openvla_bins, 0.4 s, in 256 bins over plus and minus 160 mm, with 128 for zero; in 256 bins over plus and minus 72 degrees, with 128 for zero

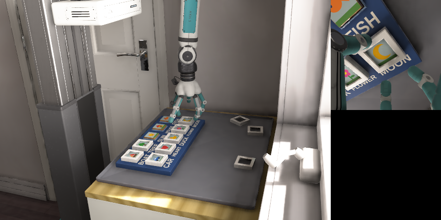R 97 16 1410, 6 92 38, 93 9 -36, 72, tips 0 -44 147, 112 -36 130, 26 35 147, -26 35 147, -112 -37 130. Camera 612, -6 -93 -37

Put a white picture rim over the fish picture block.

183 116 127 129 146 135 116 128 128 128 128 128 128 128 128 128 128 128 128 128 128 128
